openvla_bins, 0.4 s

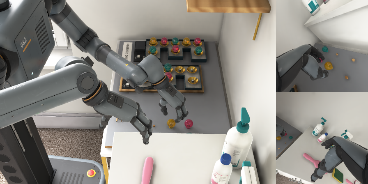R -34 93 871, 1 70 71, 99 10 -11, 96, tips 17 -13 122, 29 106 123, 6 107 125, -18 107 121. L 131 91 1291, 4 68 73, -84 -37 40, 39, tips 16 -19 124, 26 -74 125, 6 -74 124, -13 -40 67. Camera 1850, -3 -70 -72

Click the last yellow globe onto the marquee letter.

128 128 128 128 128 128 255 128 128 128 128 128 128 128 128 128 128 128 128 128 129 129 128 128 128 101 128 128 128 128 128 128 128 128 128 128 128 128
